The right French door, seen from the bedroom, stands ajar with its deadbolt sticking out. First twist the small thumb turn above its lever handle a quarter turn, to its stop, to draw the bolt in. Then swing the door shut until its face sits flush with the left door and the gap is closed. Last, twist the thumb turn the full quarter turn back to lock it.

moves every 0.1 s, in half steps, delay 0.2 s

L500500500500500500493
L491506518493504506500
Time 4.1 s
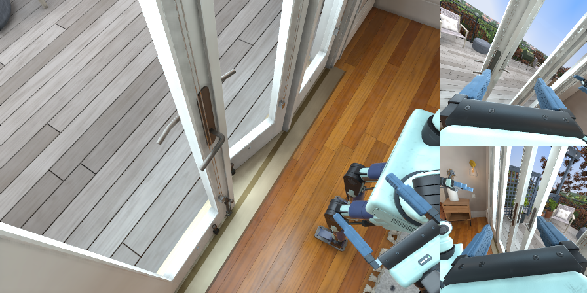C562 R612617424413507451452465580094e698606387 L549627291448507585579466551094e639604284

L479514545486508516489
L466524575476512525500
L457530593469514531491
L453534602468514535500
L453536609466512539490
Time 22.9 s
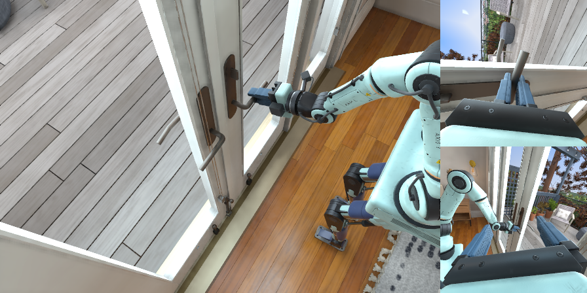C562 R612617424413507451452465580094e698606387 L510694393420536549530593480015e586609338

hold
hold
hold
L500500500500500500521
hold
hold
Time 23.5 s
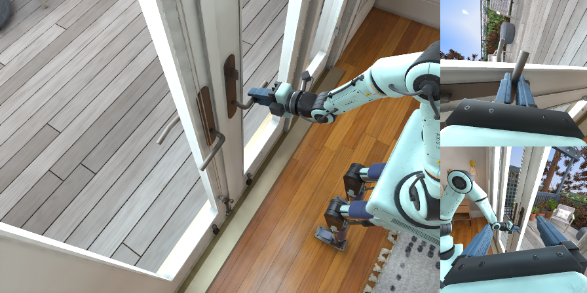C562 R612617424413507451452465580094e698606387 L510694393420536549530593480015e586609338

hold
L505498498503500499509
L518488487515498495500
L532476478528494487500
L535466470537490482500
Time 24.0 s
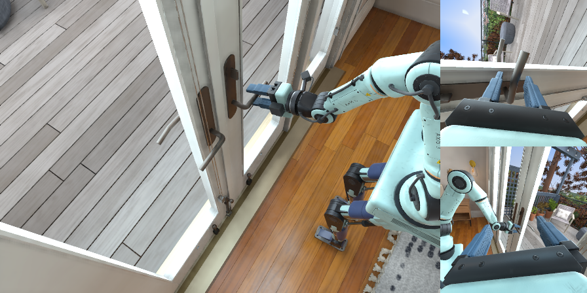C562 R612617424413507451452465580094e698606387 L510694393420536549530593481045e586609338

L532462467543488477500
L523460468543486476500
L514458469543486476497
L504454472543486476500
L499452474545486476500
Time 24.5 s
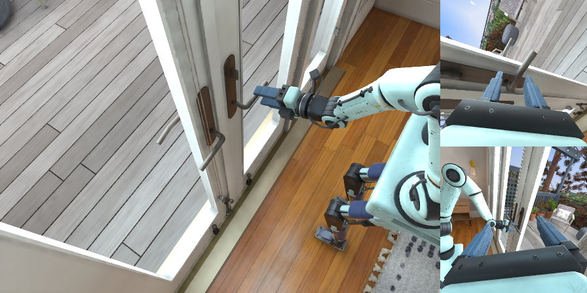C562 R612617424413507451452465580094e698606387 L516688388421533552542591505045e585605325

L492450476545486476500
L489450477543486476496
L484448479543486476500
L483448483543488476497
L479450488545486476500
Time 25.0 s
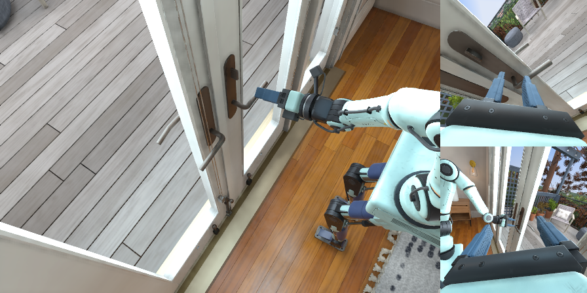C562 R612617424413507451452465580094e698606387 L515677382421530554555575538038e584603305

L476450491545486476497
L472450494545486476500
L469452497543488476500
L467454503543486476500
L463458508543486476495
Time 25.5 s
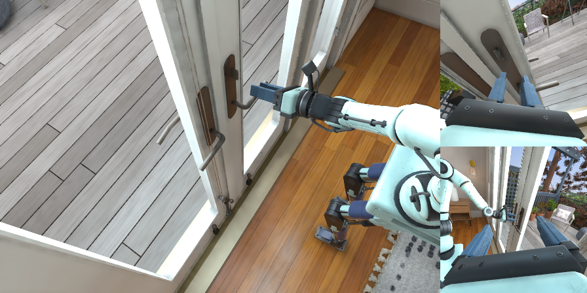C562 R612617424413507451452465580094e698606387 L511667380421527555561549562032e584603296

L460464515543486477500
L457470518544486478497
L457478523545486476500
L459486523541488477500
L464494523530492483500
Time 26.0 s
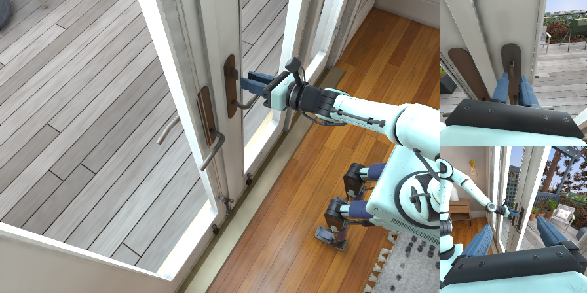C562 R612617424413507451452465580094e698606387 L503660382420523555559518578024e584603299

L470500519
L480502514
L489502507502500501497
L497500503500500500500
L499500502500500500485
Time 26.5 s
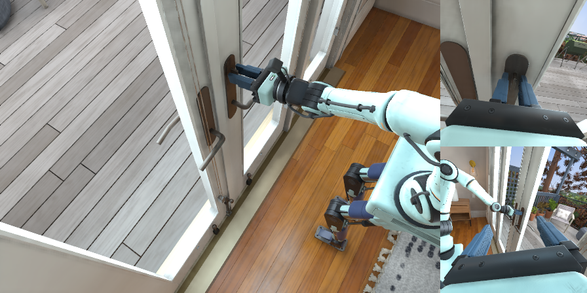C562 R612617424413507451452465580094e698606387 L497659386420522555557500582024e582604305

hold
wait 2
L500500500500500500497
L500500500500500500504
hold
hold
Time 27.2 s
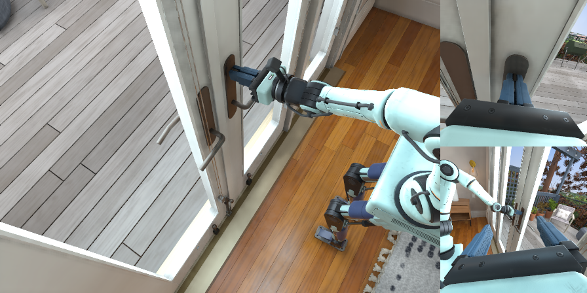C562 R612617424413507451452465580094e698606387 L496659386419522555556500583008e582604305

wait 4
L500498500
hold
hold
L500498500497502503500
L500498500471508519500e506498507
L500498500443516539500
L498498499414524560500
L499498497395530570500
L499498497385534579500
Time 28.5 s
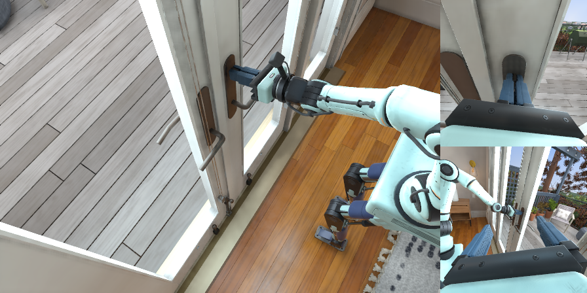C562 R612617425413507451452465580094e698606387 L497659386419522554558528576009e583603307

L498496495381536579500e514494509
L498496495385534579490
L496494492394530574500
L496492492414526560500
L497490490435520544500
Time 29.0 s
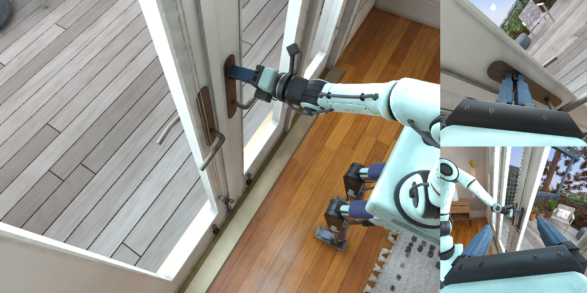C562 R612617425413507451452465580094e698606387 L497660387419521554535593515012e586602311

L495488490460512528500
hold
hold
hold
hold
